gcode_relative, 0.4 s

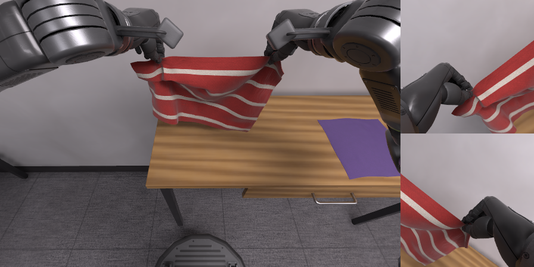R 467 -158 1167, 42 6 -90, 90 12 43, 0, tips 13 42 124, 23 48 125, 4 51 126, -12 47 122, -27 49 109. L 469 93 1168, 42 -8 -91, -89 16 -43, 0, tips 14 -43 124, 20 -52 126, 2 -48 126, -13 -47 122, -28 -49 110. Base. Head 0 50. Camera 88 0 1378, 61 0 -79, 0 -100 0

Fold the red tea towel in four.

T1 G91 G1 X0.5 Y-6.2 Z-0.6
T2 G91 G1 X-0.6 Y2.0 Z-0.2 A0.0 B0.0 C0.0 S0.1
